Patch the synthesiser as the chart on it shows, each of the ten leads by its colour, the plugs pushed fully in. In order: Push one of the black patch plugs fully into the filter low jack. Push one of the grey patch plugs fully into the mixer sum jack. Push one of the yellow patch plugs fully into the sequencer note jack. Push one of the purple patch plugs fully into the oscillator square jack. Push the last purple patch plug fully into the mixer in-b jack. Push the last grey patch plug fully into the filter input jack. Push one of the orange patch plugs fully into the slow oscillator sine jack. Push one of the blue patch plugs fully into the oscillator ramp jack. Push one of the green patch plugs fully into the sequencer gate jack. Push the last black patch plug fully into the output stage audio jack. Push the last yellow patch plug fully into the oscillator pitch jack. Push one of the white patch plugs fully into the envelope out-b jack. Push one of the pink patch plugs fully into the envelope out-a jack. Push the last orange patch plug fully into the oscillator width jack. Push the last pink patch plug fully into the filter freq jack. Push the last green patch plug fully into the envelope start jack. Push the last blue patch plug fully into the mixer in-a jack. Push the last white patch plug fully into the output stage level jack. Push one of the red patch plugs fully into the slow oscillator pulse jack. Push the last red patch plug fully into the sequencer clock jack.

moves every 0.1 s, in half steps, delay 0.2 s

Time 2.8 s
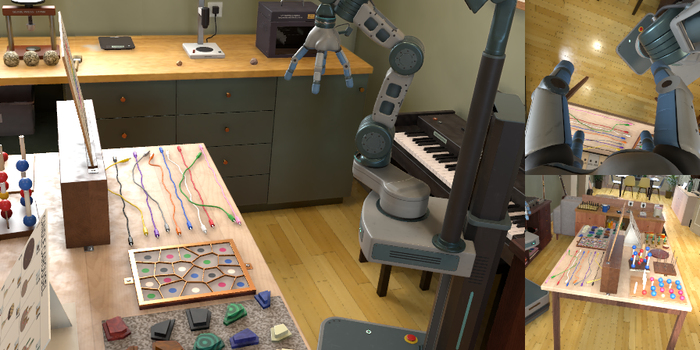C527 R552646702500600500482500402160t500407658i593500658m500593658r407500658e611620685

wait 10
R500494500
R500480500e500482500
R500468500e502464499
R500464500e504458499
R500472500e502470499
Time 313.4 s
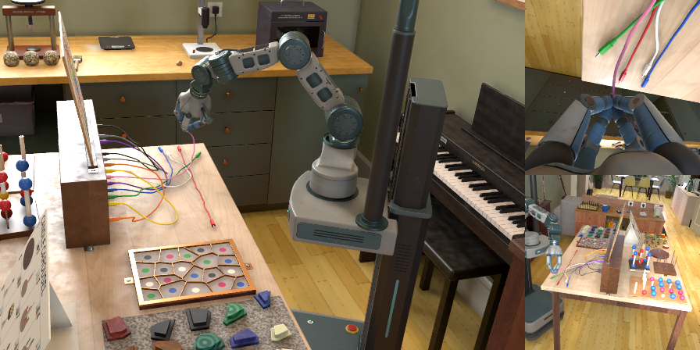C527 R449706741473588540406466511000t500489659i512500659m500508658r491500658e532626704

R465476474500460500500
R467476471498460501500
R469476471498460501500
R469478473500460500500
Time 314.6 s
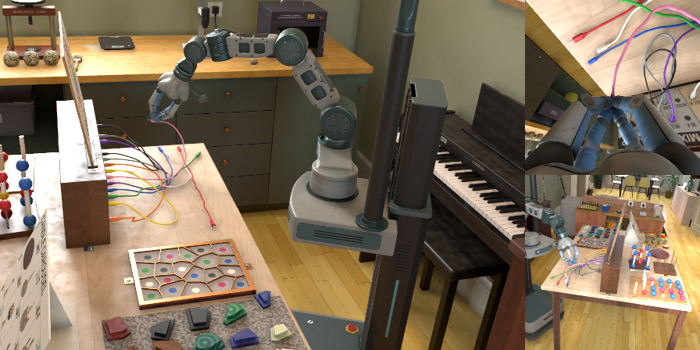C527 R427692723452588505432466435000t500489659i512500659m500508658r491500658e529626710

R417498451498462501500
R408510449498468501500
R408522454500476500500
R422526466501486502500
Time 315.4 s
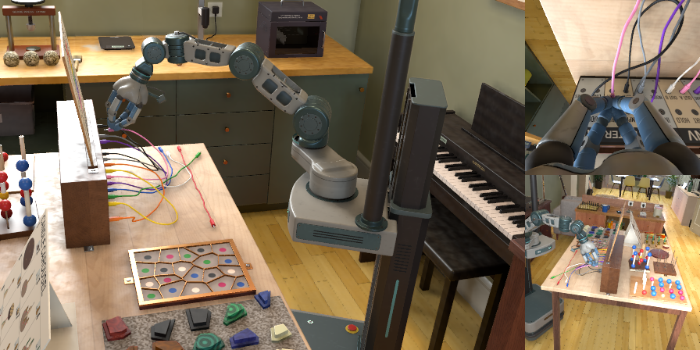C527 R396695705454588486463466413000t500489659i512500659m500508658r491500658e497639710

hold
hold
R500500500
hold
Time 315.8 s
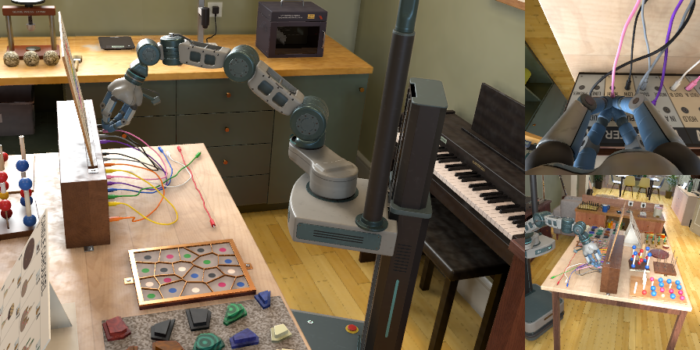C527 R393695704454588486463466414000t500489659i512500659m500508658r491500658e494641709

hold
R498500501498504501500
R496500499499508503500
R493500498501508502500e502508495
R492498496
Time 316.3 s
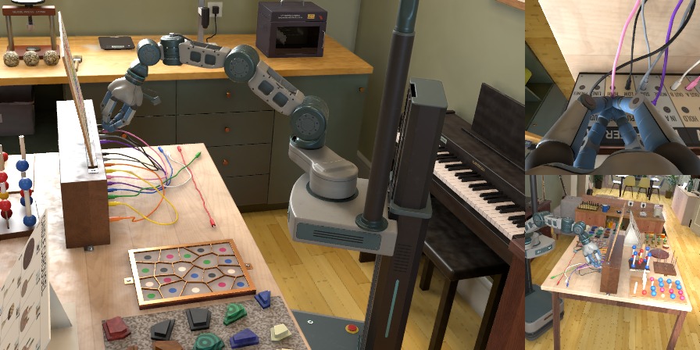C527 R393695704453587486462466414000t500489659i512500659m500508658r491500658e494641709

R490500497
R489500498
hold
hold
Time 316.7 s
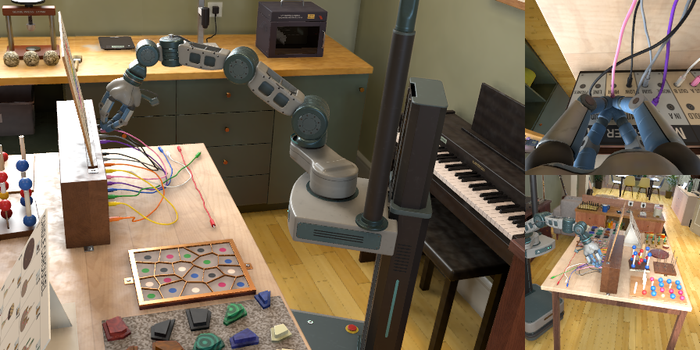C527 R391695704452587488459466416000t500489659i512500659m500508658r491500658e494642708

hold
hold
R500500500
R496500499499500503500t500532477i455500462m500459465r541500465
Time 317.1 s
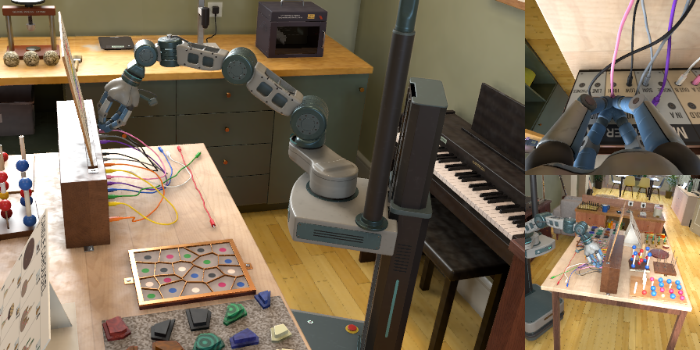C527 R390695704452587488459466415000t500489659i512500659m500508658r491500658e493642708

R493500498496500508500t500533476i454500461m500458463r543500463
R493502498494500519500t500534476i454500460
R497500497493500530500
R499498496491500535500
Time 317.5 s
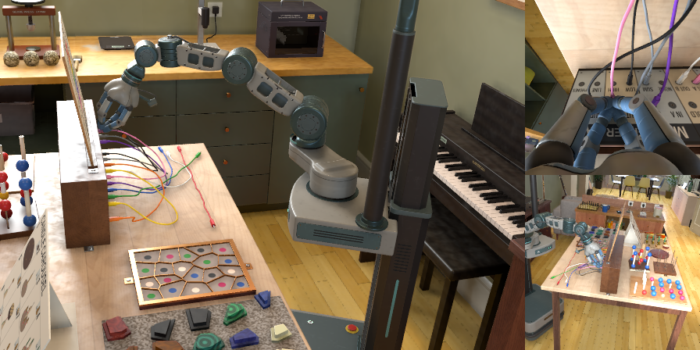C527 R390695703450586487460464416000t500489659i512500659m500508658r491500658e493642708

R497500497491500535500
R494498496493500523500
R489496493
R485496493500498500500
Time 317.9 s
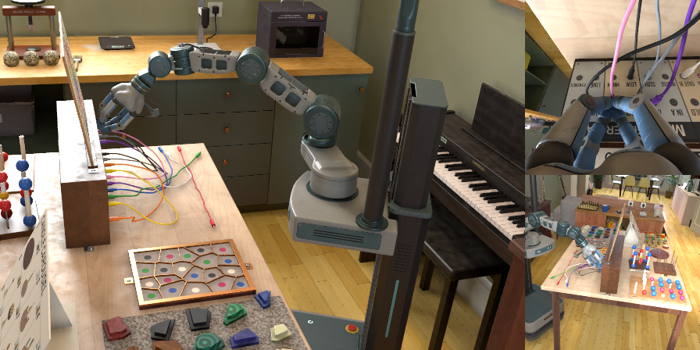C527 R389696703433572482469451418000t500489659i512500659m500508658r491500658e504642711

R482496491502498495500
R485496493501500496500
R487496492500500500500
hold
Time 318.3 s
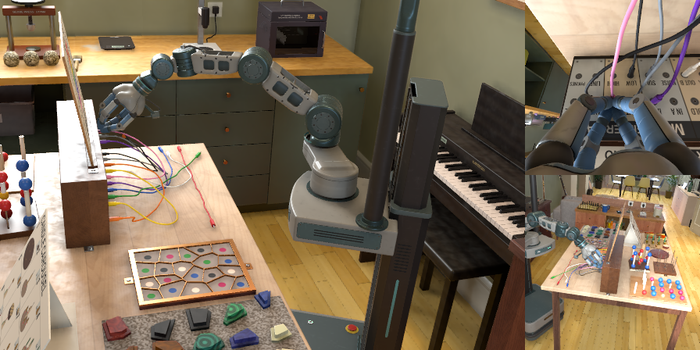C527 R389695703433572482469451418000t500489659i512500659m500508658r491500658e503642711

R487498494
Rt500533476i454500461r542500463
R493498498t500524483i464500473m500469475r532500475
R498500501t500506493i488500490m500493492r509500492
R501500502t500492498i507500497m500511499r490500499
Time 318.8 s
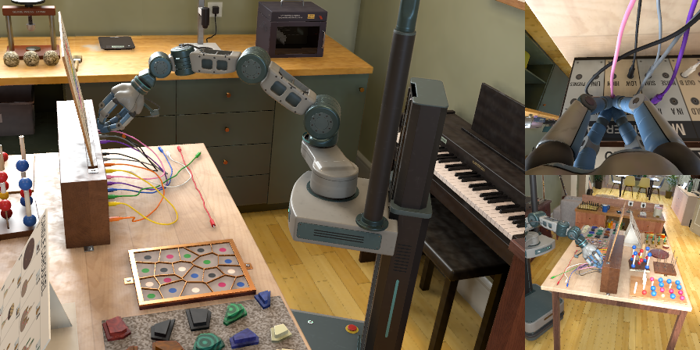C527 R389695703434573482468452418000t500489659i512500659m500508658r491500658e503642711

Rt500490499i510500498m500512500r489500500
R508500504t500490500i510500499
R515498506t500494500i506500500m500507501r493500501
R526492508t500499501i501500501m500504501
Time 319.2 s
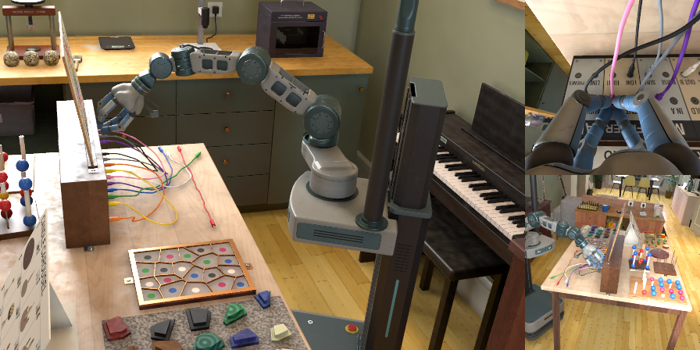C527 R389695703433572482470451418013t500483657i516500657m500515656r485500656e503642711

R538484512500502500500t500502501m500501501r499500500
R562474519499508498500t500502500
R577468522499516498500
R570478520501526496500
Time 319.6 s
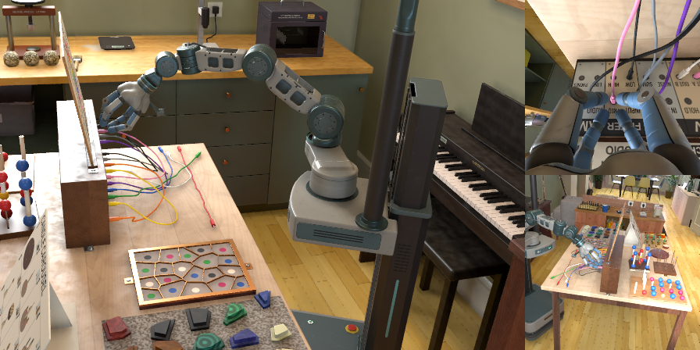C527 R394694705433572483469451418024t500478658i522500657m500521657r479500657e509639712

R553498513501534496500
R537512510500538494500e538486468
R534512512500540494500
R533512510500540494500
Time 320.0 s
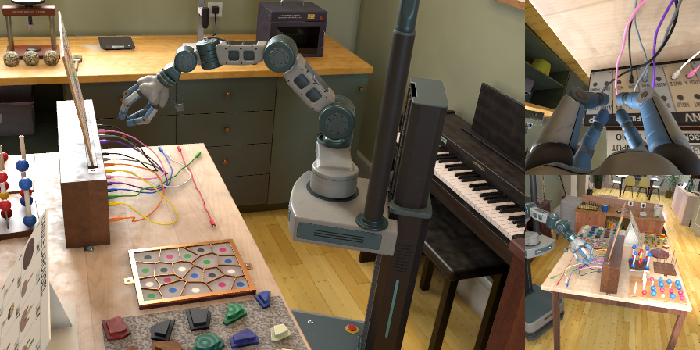C527 R408690709432573494454451425022t500479657i521500658m500521658r479500657e524631708

R530514508500540494500
R531512510501540496500
R533514510501540496500
R533514510500540494500
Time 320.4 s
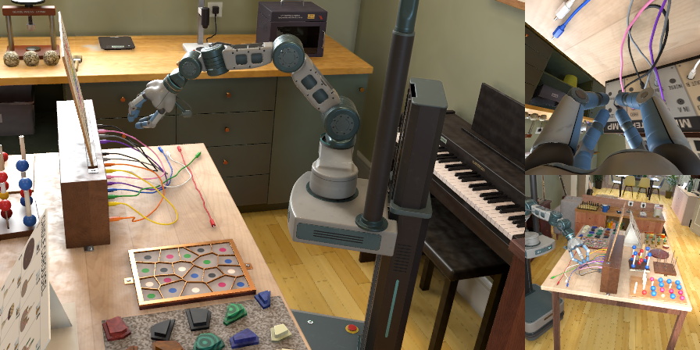C527 R415692712436575513433453442022t500479657i521500658m500521658r479500657e528629702

R531514510498540494500
R531512510499540496500
R532512512499540496500
R533514510498540494500e482512479
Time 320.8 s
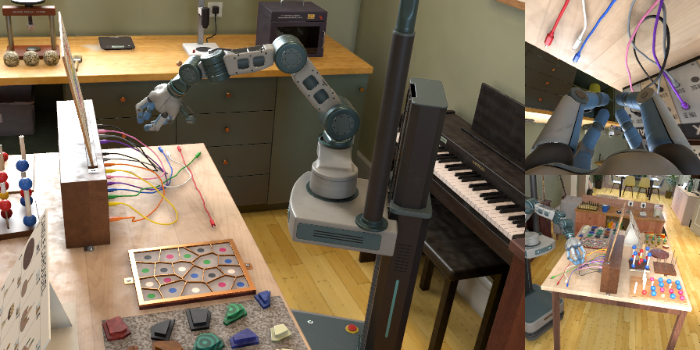C527 R423695715444578530418455464022t500479657i521500658m500521658r479500657e528628697

R531514510498540494500e480516479
R531514510497540497500
R531514510497540497500
R532514512497540497500
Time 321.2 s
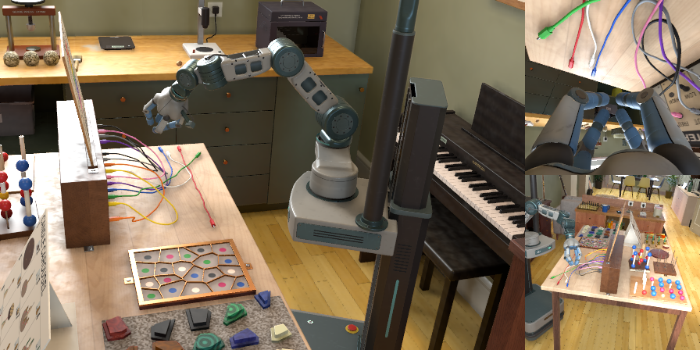C527 R430698718458580543410457491022t500479657i521500658m500521658r479500657e525630693

R534512512497540497500
R534512512497538497500
R534514512497538497500
R534514512497540497500
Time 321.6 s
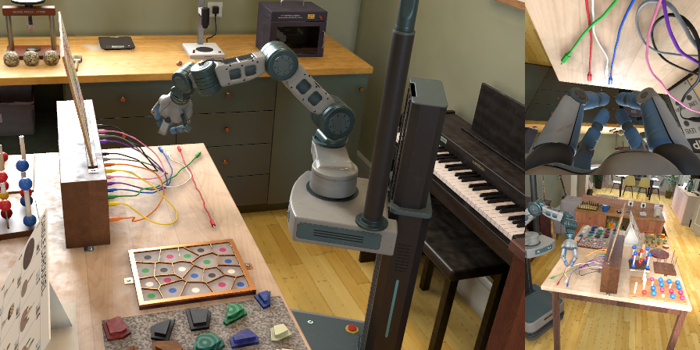C527 R438700721473582551411459518022t500479657i521500658m500521658r479500657e520632690

R534512513497540499500
R534512512496540499500
R534512512496540499500
R534514513496540499500
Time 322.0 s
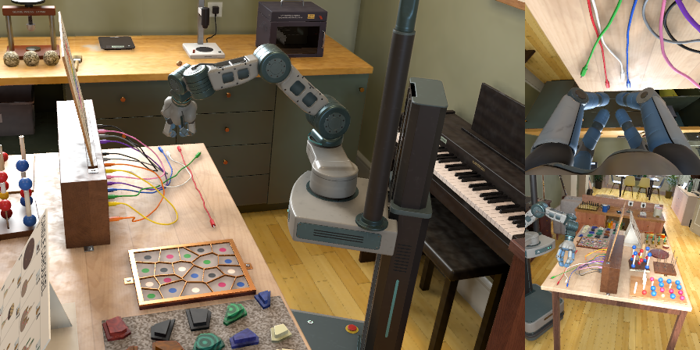C527 R445703723489583554419461544022t500479657i521500658m500521658r479500657e515633689

R534514512496538499500
R537516515496538499500
R536518517496538499500
R530520519497530499500e495494517
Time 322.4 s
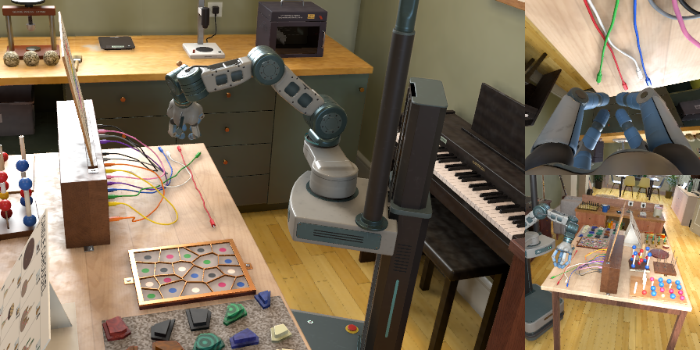C527 R453706726504585552436463567022t500479657i521500658m500521658r479500657e511635690

R522522520498520501500
R514518516
R506512513
R503506508
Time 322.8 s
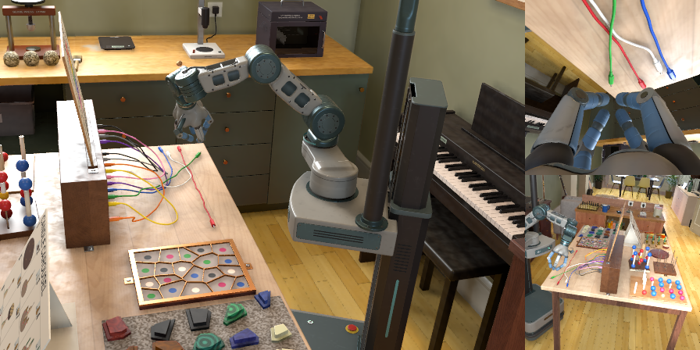C527 R460710729515586548452464580022t500479657i521500658m500521658r479500657e509635693

hold
hold
hold
hold
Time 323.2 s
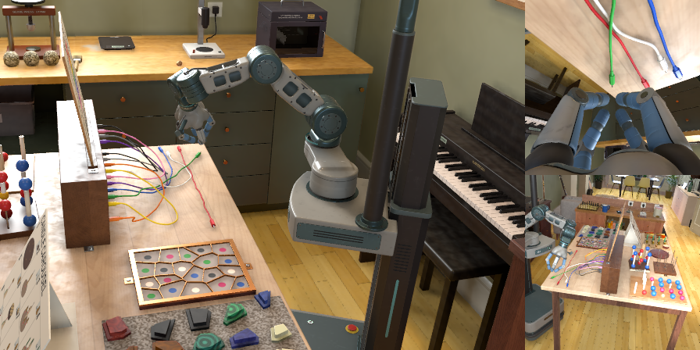C527 R461712731516587548453464581022t500479657i521500658m500521658r479500657e510636694

R500518500497498499500
R501536497497494499500
R501548497498490501500
R501550496498490501500
R499538498
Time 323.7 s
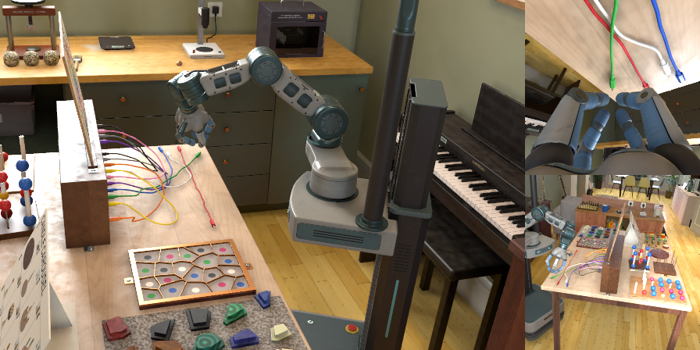C527 R461716731515587547451465580022t500479657i521500658m500521658r479500657e511638694

R500522500
R500508500
R500504500
hold
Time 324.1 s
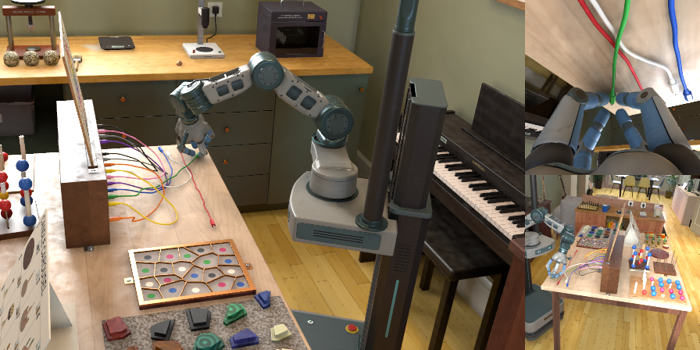C527 R461724731513587547448466578022t500479657i521500658m500521658r479500657e512641694

hold
hold
Rt500504500i495500500m500494499r505500500
hold
Rt500505500i495500500m500494500r505500500
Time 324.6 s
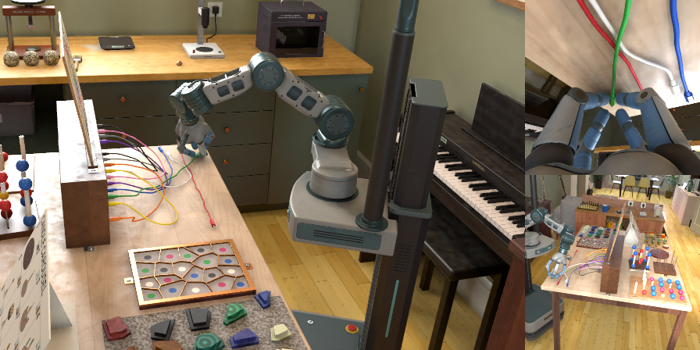C527 R461725731513587547448466578022t500479657i521500658m500521658r479500657e512641694

Rt500505500i495500500m500495500r505500500
Rt500505500i494500500m500495500r505500500
Rt500505500i494500500m500495500r505500500
Rt500506500i493500499m500495500r505500500
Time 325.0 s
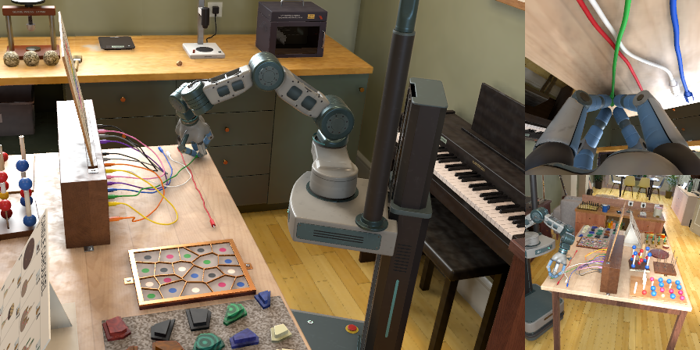C527 R461725731513587547448466578009t500485658i515500658m500513658r486500657e512641694

Rt500507499i491500498m500495500r506500500
Rt500508498m500494499r506500499
Rt500510495i486500493m500489494r511500494
Rt500517491i476500486m500479488r521500488
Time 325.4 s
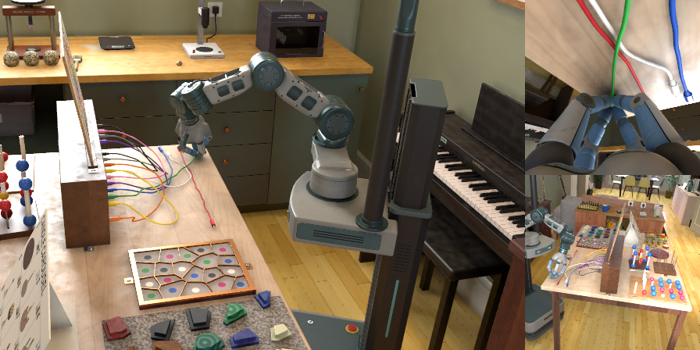C527 R461724731513587547448466578004t500487660i514500660m500511659r489500659e512641694

Rt500521487i469500480m500472482r527500482
R501500502
Rt500520488m500474483
hold
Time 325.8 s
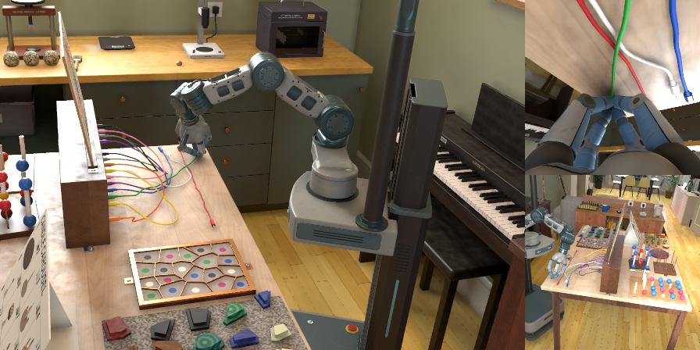C527 R461724731513587547448466578000t500489659i512500659m500508658r490500658e512641694

hold
R500498500t500525483i463500473m500467475r534500475
R500494500t500527482i461500471m500465473r535500473
R500488500r536500473
R499480498
R499466496500492500500
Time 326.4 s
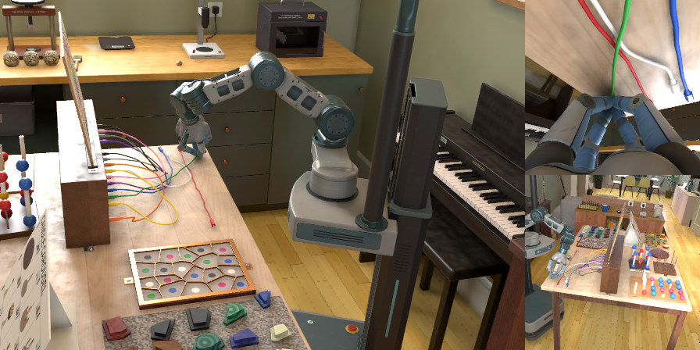C527 R461724731513587547448466578000t500489659i511500659m500508658r491500658e512641695

R497456492500484500500t500522486i468500478m500471480r529500480
R496456489500474500500t500517491i476500486m500479487r521500487
R494462483500466500500t500515492i478500488m500482489r518500489e538478493
R496466482500464500500
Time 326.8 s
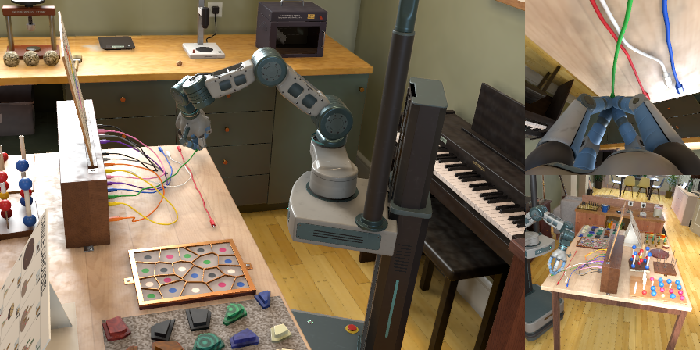C527 R460717730510587548443466575000t500489659i512500659m500508658r491500658e514637694

R496470482500462500500t500518490i474500485m500478486r522500486
R493476481500462500500t500520488i471500481m500474483r526500483
R493476481500462500500t500518490i474500484m500478486r522500486
R493476481500464500500t500516491i476500486m500480488r521500488
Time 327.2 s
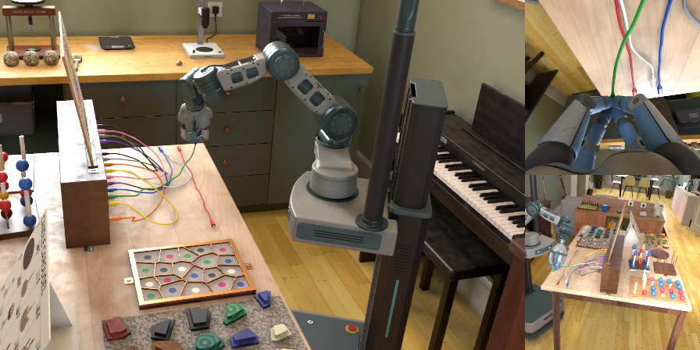C527 R459710726498587549426466558001t500489659i512500660m500508658r490500658e523631693

R493478479498464501500
R492478477498462501500t500515492i478500487m500481489r519500489
R491478475500462500500t500516491i476500486m500479487r521500487
R490480472500462500500t500519489i473500483m500476484r524500484
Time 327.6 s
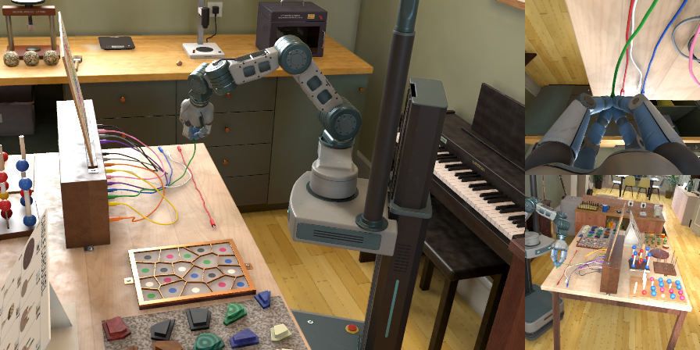C527 R457705722484587546413466535001t500489659i512500660m500509658r490500658e531626693

R489480468500462500500t500518490i474500484m500478486r523500486
R490480465498462501500t500515492i478500487m500481489r519500489
R488480464498462501500t500516491i476500486m500480488r521500488
R487482462500464500500t500515492i478500487m500481489r519500489
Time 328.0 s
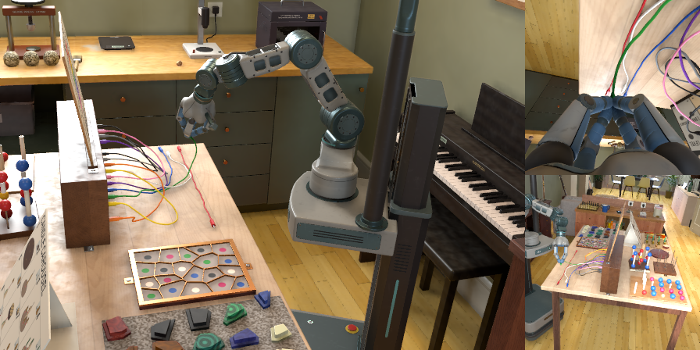C527 R455701716472587540406466509001t500489659i512500660m500508658r490500658e538622694

R486484460500464500500
R487484456500462500500e519496500
R487482456500462500500e517496500
R487482456500462500500e513496502
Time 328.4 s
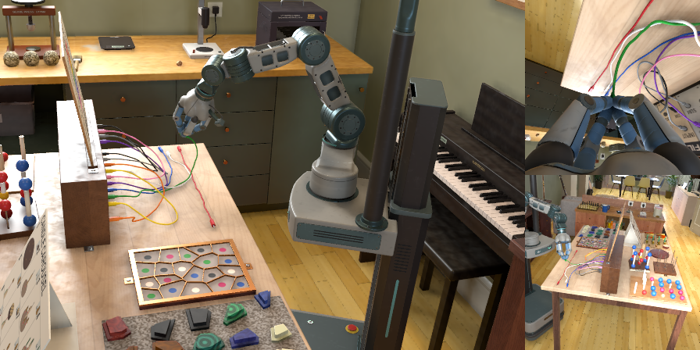C527 R452697708462587531407466484001t500489659i512500660m500509658r490500659e543620695

R485484457498462501500
R485484457498462501500
R485484457500462500500t500517491i476500486m500479487r521500487
R480484454500462500500t500515492i478500488m500481489r519500489
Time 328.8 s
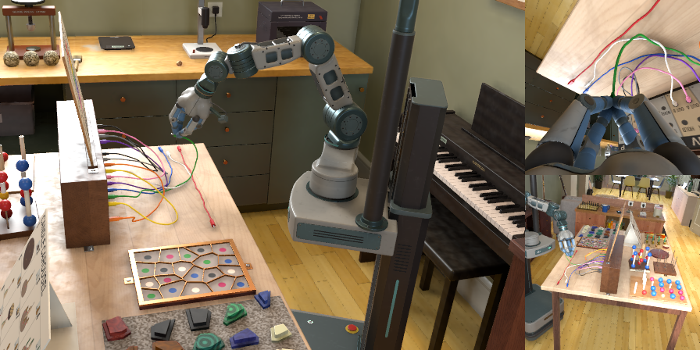C527 R448693698455587519416466458001t500489659i512500660m500509658r490500659e546619695

R477486453498462501500
R471488449497462499500
R463490443499464498500t500517491i476500486m500479487r521500487
R449494437500464500500t500515492i478500487m500481489r519500489
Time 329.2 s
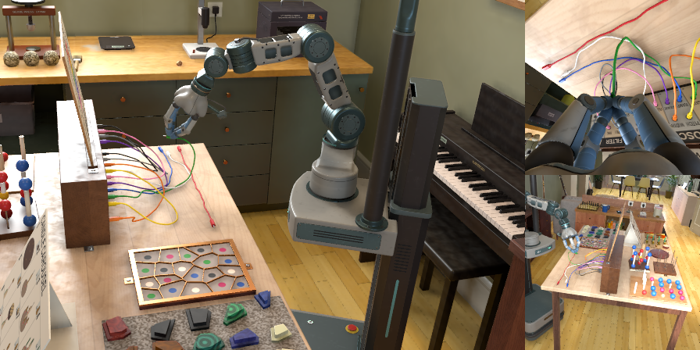C527 R444690688452587506431466437001t500489659i512500660m500509658r490500659e545618696

R436498431500466500500
R425504431498470501500t500517491i476500486m500479487r521500487
R417510432499474503500t500515492i478500487m500481489r519500489e412538480
R413518439501480502500t500516491i476500486m500479487r521500487e411542476
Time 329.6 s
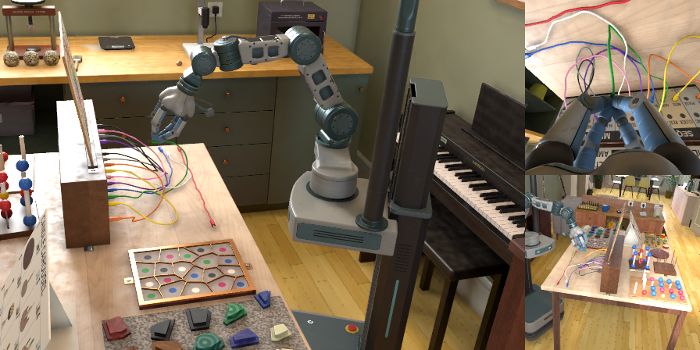C527 R434689674453588493449466421001t500489659i512500660m500509658r490500659e534621695

R415526449501486502500t500519489i473500483m500476484r524500484e413546475
R426528464t500521488i469500480m500473482r527500482e427538479
R446524479498498501500t500523486i466500477m500470479r530500479
R467512490t500525483i463500473m500467475r533500475
